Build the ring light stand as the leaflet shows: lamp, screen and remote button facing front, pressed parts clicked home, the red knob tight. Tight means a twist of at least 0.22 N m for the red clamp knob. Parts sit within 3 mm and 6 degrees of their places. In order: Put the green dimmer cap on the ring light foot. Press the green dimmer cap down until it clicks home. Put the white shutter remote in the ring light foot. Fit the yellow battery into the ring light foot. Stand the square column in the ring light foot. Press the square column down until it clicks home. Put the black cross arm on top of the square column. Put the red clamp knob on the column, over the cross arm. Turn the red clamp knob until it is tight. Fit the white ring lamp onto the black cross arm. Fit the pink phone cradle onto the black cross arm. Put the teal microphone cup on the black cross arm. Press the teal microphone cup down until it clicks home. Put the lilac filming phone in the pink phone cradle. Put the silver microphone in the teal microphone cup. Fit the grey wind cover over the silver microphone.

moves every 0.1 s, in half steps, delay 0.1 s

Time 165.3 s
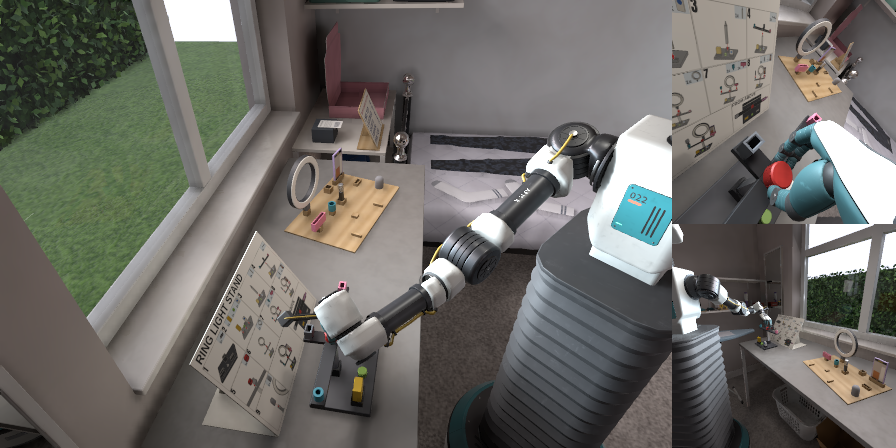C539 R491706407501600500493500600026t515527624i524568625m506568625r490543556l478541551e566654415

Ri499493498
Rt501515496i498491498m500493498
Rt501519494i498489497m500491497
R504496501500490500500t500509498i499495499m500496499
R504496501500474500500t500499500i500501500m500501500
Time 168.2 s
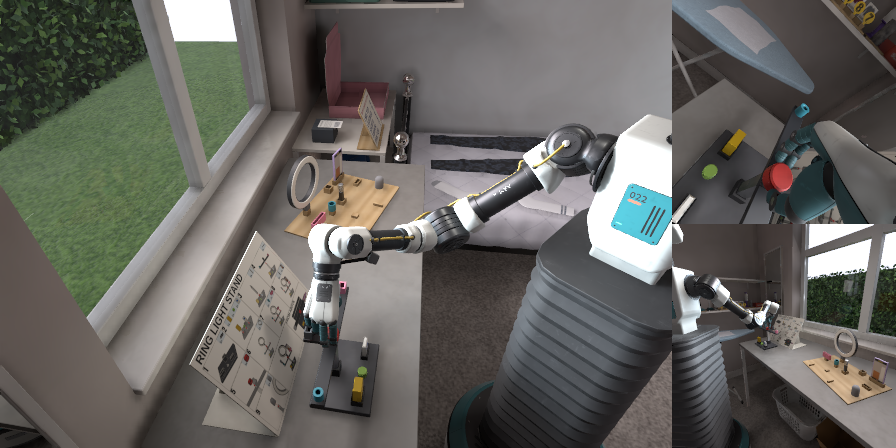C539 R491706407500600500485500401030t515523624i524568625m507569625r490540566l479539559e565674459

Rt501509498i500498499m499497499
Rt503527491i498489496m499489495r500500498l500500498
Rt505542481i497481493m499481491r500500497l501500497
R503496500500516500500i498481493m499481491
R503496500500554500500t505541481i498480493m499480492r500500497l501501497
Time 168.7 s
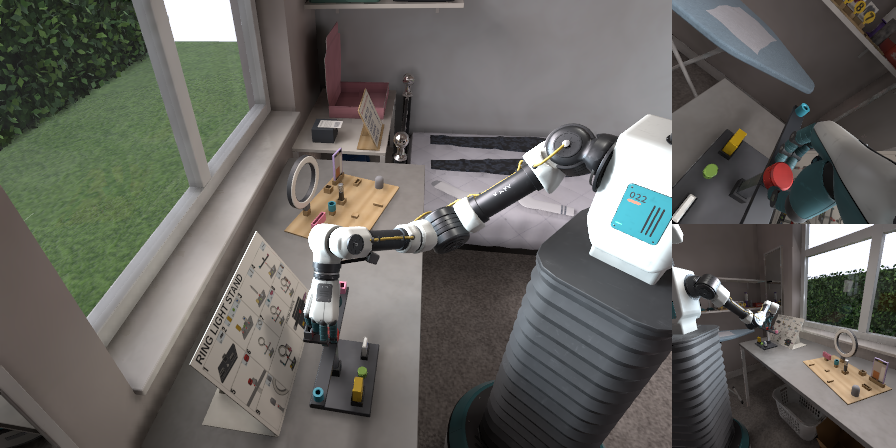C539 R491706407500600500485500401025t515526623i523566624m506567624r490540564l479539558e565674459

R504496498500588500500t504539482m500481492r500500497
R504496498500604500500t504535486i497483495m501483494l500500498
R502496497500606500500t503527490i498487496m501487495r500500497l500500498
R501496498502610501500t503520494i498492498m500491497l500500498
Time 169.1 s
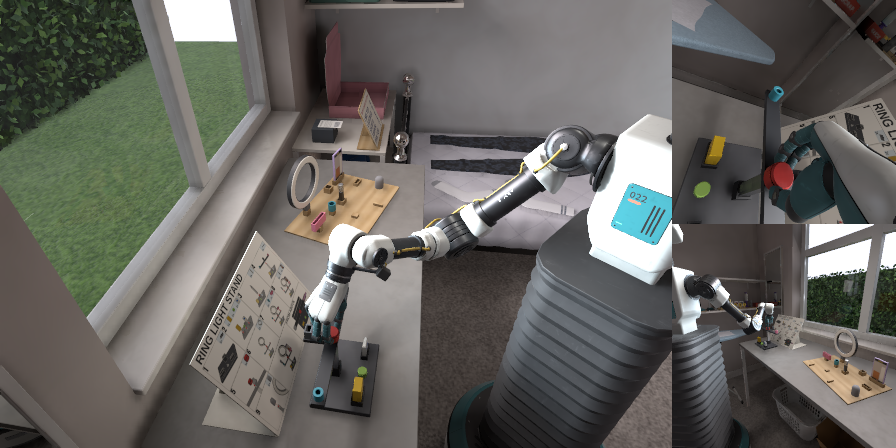C539 R491706407501600500435500424024t514527623i524566624m506567624r490540561l479540555e573683460

R503496500502612501500t503512497i499496499m499494498r500501497l500501498
R503496500503612500500t503508499i499497500m500496499l500501498
R503496500503612500500t502505499i499498500m500497499r500501498
R503496500503614500500t502507499i499496500m500496499r500501499l500501499
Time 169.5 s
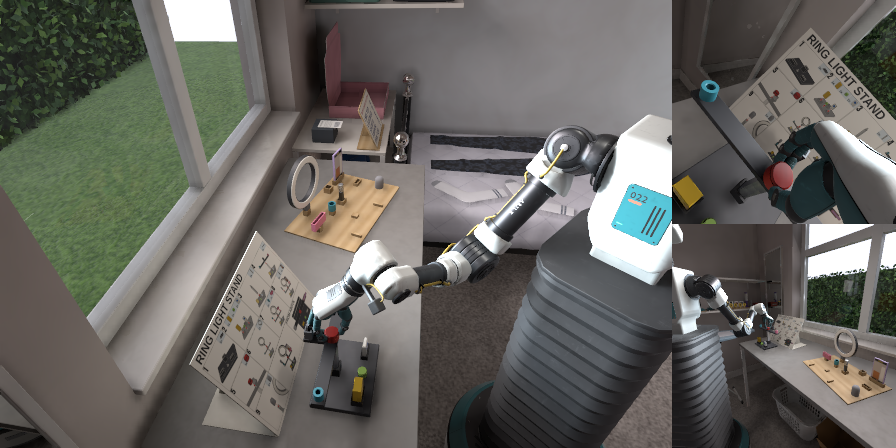C539 R491706407500600499400500495026t514526624i524567625m506568625r490541558l478541552e581688444

R504498498503614500500t502513497i499494498m500493498r500502499
R504498498503608500500t502518495i499492497m500491497
R506496499501602498500
R504496501501586498500t503519495i498492498m499490497
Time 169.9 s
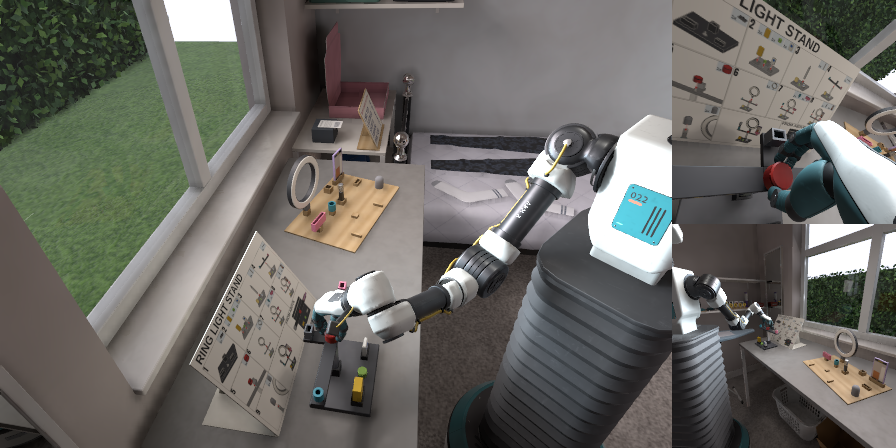C539 R491706407500600499436500577026t514526624i524567625m507568625r490543556l478542551e576674423

R504496501501568498500t503521493i498490497m499489496
R506496499501558498500t504523493i498489497m499488496
R504496501500554500500t503522493
R504494501500538500500
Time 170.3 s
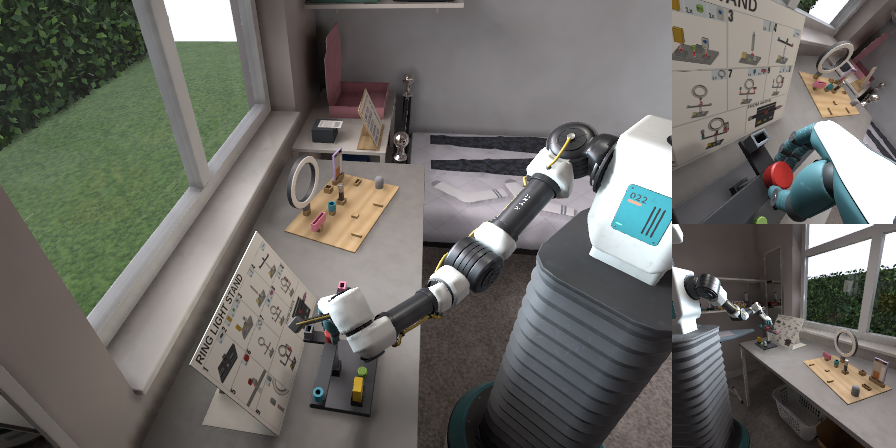C539 R491706407500600500476500597025t515527624i524567625m506568625r490543556l478542551e570663417

R506494499500516500500
Rt502520494i498490497m500490496
hold
Rt502517495i498491498m500491497
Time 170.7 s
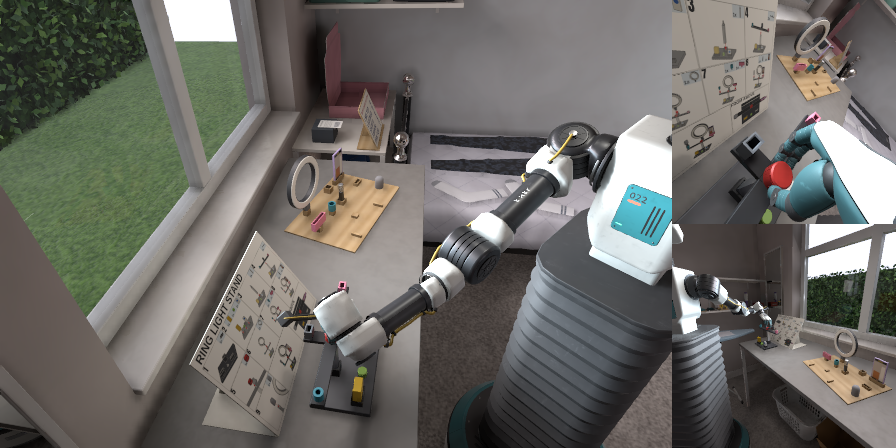C539 R491706407500600500494500600025t515527624i524567625m506567625r490543556l478542551e566654415

R506496499500488500500t501508498i499496499m500496499
R506496499500472500500t500499500i501500500m500501500
R504496501500454500500t499497500i501502500m500503500
R504496501500438500500i500502500
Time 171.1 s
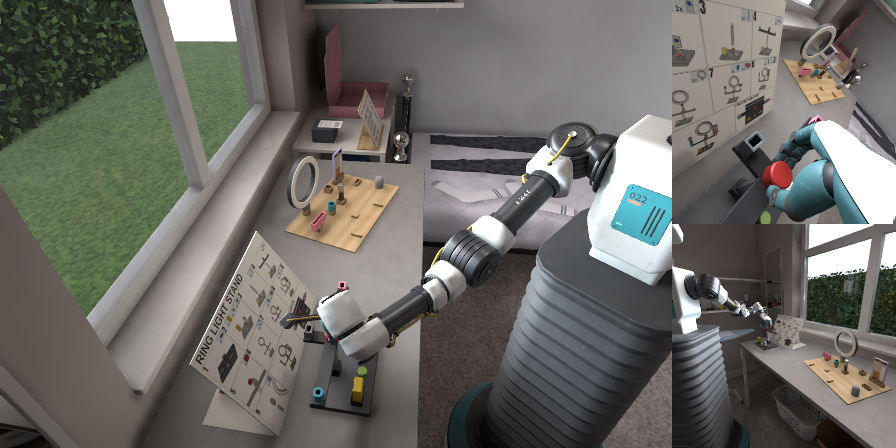C539 R491706407500600500480500598028t517525624i524569625m505569625r490543556l478542551e570663418

R503498500499428502500
R503498500499414502500
R502496501500402500500
R503496502500396500500i500499500
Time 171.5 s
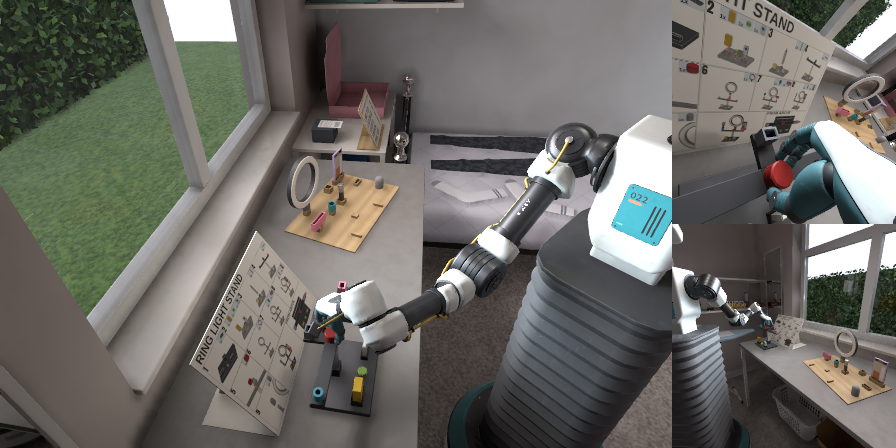C539 R491706407500600500436500577032t515524624i524571625m506571625r490543556l478542551e577676424

R503496500500394500500t500499500r500499501l500499501
R503496500499394502500r500499502
R503496500499394502500l500500501
R503496500500392500500r500500502l500500502
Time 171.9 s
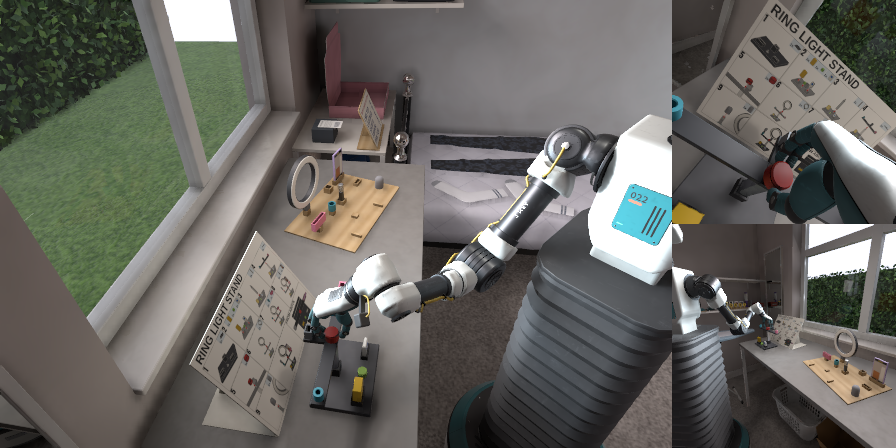C539 R491706407500600500400500510032t515523624i524570625m506571625r490542557l478541552e582687440

R503496500498394499500r500500502
R503496500498394499500l501499502
R503496500498392499500i500501500r499500503l501498503
R503494500498396499500m501501500r499500503l501499504
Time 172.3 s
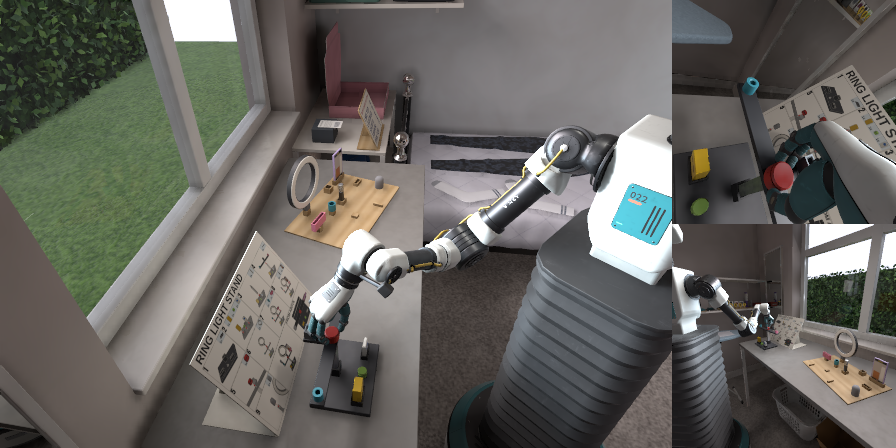C539 R491707407500600501431501428032t515523624i524570625m506571625r490542560l478540554e573683460

R502494501498400499500r500500503l500499504
R501494498498428499500r500500502l500500502
Rr500500502l500500502
R504494501498494499500
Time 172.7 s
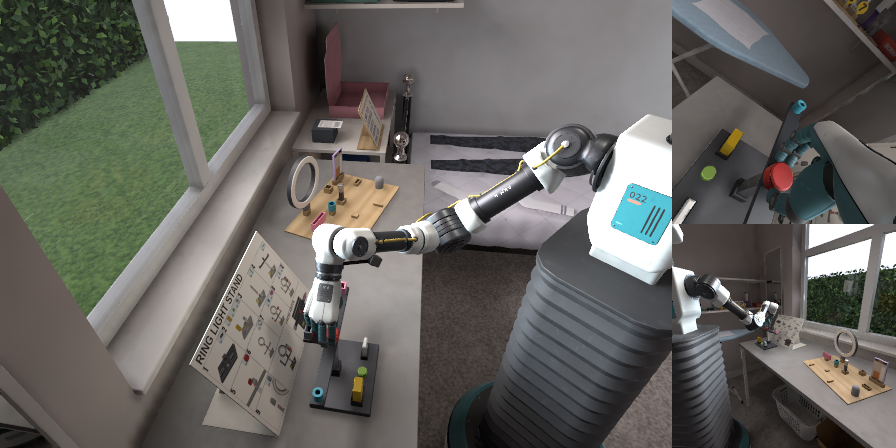C539 R491706407500600501482501402033t515522624i524571625m506571625r490541563l478539558e565675459

Rt499501500r500499501
Rr500499501
R503498500500500500500t500502500i500498500m500498500r500499502
Rt500504500i500496500m500496500
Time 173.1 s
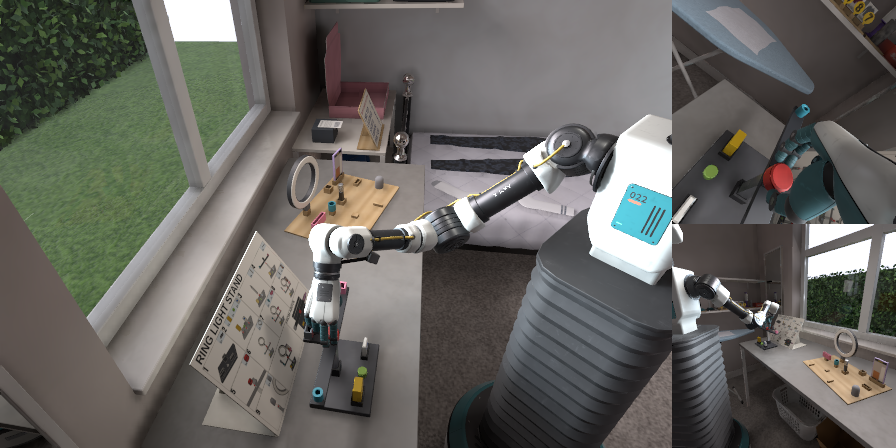C539 R491706407500600500485500401033t515522624i524571625m506571625r490541565l478539559e565674459

Rt500501500i500501500m499500500r500500501
R503496500t501514497i499495499m500495498r500500498l501500499
Rt503529490i498488496m499488495r500500497l501500497
Rt504537485i498483495m500484494
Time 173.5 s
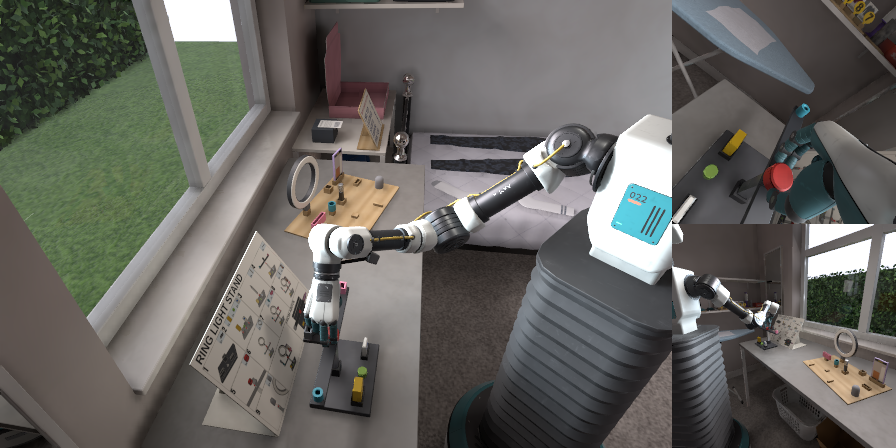C539 R491706407500600500485500401030t515524624i524569625m506569625r490540566l478539559e565674459

Rt504540482i498481494m499482493r500500497
R501496498500530500500t505541480i498480493m499481492r500500497l501500498
R501496498500572500500t504539481i498482493m499482492l501501498
R501496498502596501500t503533486i498486495m500486494r500500497l500501498
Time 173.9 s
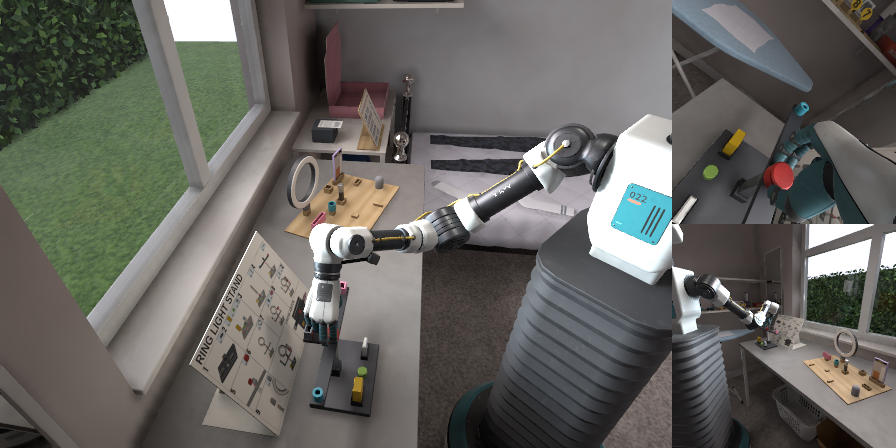C539 R491706408501600500477500403024t516527624i524566625m505567624r490540562l479539556e566676460

R501496498502604501500t501525491i498490497m501490496l500500498
R501496498502608501500t500517495i498493499m501493498r500501497l500500498
R501496498502610501500t499511497i498496499m500496499r500501497l500501498
R501496498502612501500t499508498i498497499m500497499l500501498
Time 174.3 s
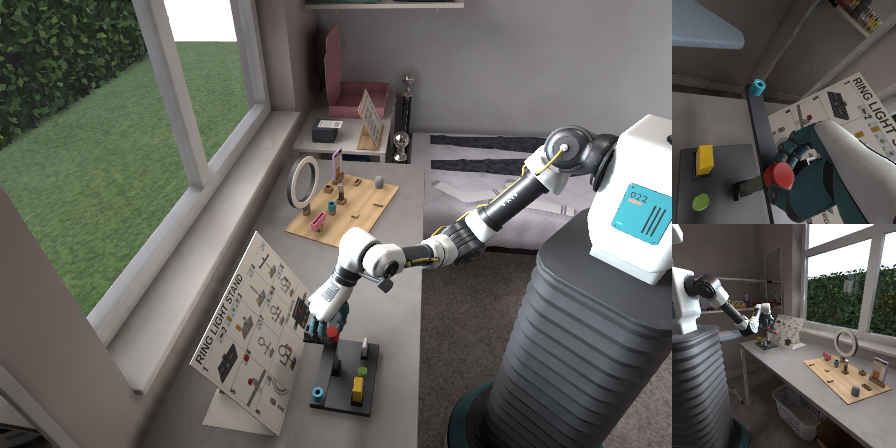C539 R491706407501600500417501445025t516527624i524567625m506568624r490540559l479540554e577686456

R501496498502612501500t500506498i499497499m500497499r500501498l500501498
R502496501502614501500t501511497i499495499m500495498
R502496501503612500500t502522493i499490497m500490496r499502500
R503496502503610500500t504534486i498484495m499484493
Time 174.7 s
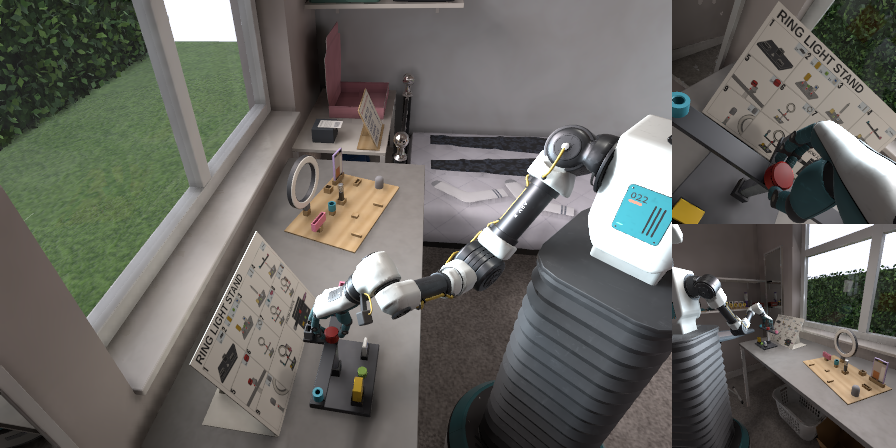C539 R491706407500600499403501524027t514526624i524568625m506569624r490541556l478541551e582686437

R504496501502608501500t505540482i498481493m499481492r500501500
R504494501502598501500t505540482i497480493m499480492
R505494504500578500500t505538482r500500499
R506496502500560500500t504536484i497481494m500481493
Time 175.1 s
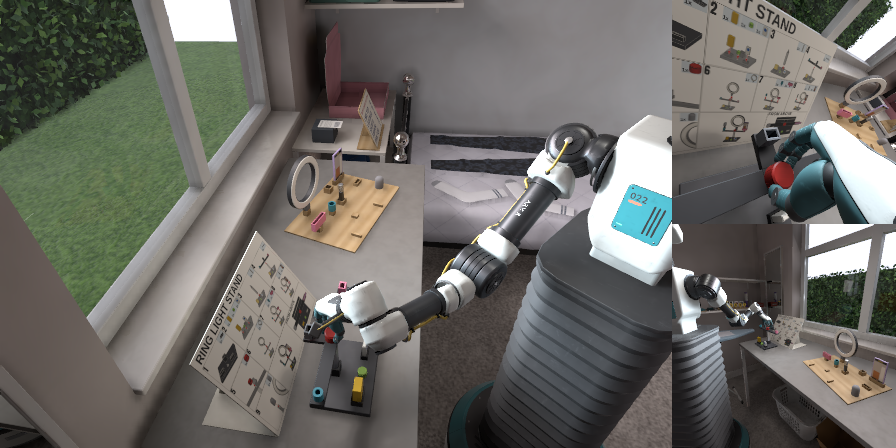C539 R491707407500600500449500586024t515528623i524567624m506569624r490543557l478541551e575672422

R506496502500554500500t503530489i498485496m500485495
R506496502500550500500t502522493i498489498m500489497r500501499
R506496502498530499500t501516496i498492498m499492498
R506496502498510499500t501511497i499495498m499494498
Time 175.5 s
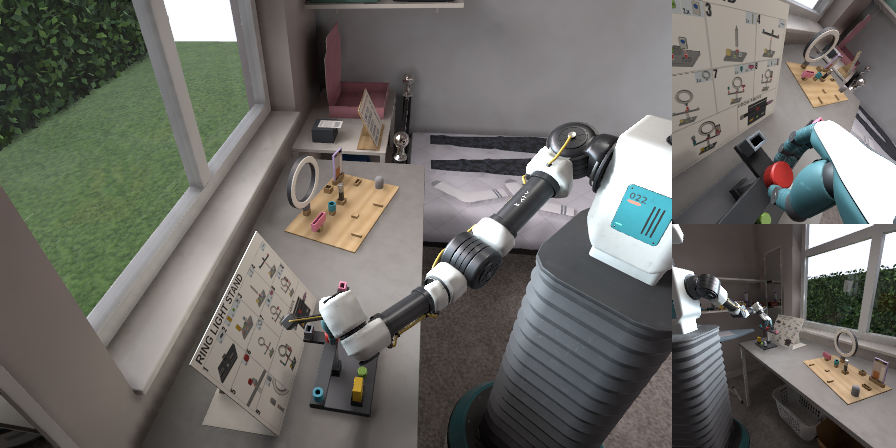C539 R491706407500600500489500599025t515527624i524567625m507569625r490543556l478541551e567657416

Rt500508498i499496499m499496499
Rt500506498i499498499m500497499
R506496499500496500500t500505499
R506498499500482500500t500502500i500499500m500499500
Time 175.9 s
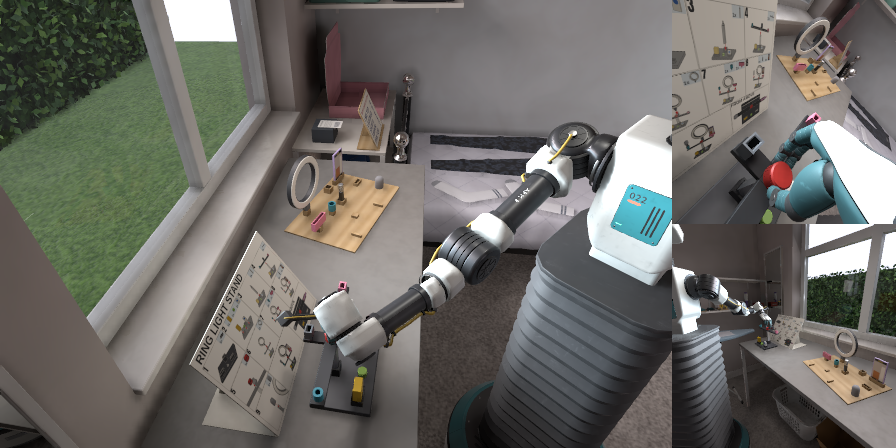C539 R491706407500600500494500600027t516526624i524568625m506569625r490544556l478541551e566655415

R506498499498464499500t500499500i500501500m500501500
R506498499498444499500t499498500i500502500m500503500
R504498501499430502500
R503498500499420502500
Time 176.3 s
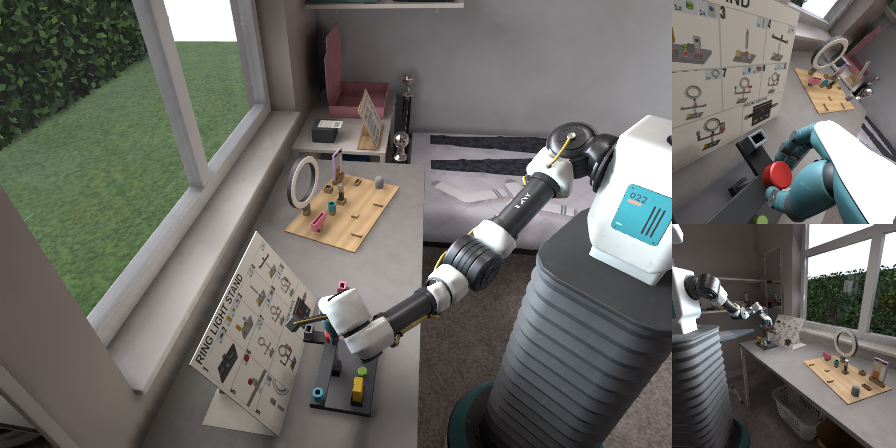C539 R491706407501600500470500595031t516524624i524570625m506570625r490544556l478541551e571665418

R503498500500410500500m500499500
R502498501500400500500m500499500
R502498501500398500500
R503496500499398502500t500499500r500500501
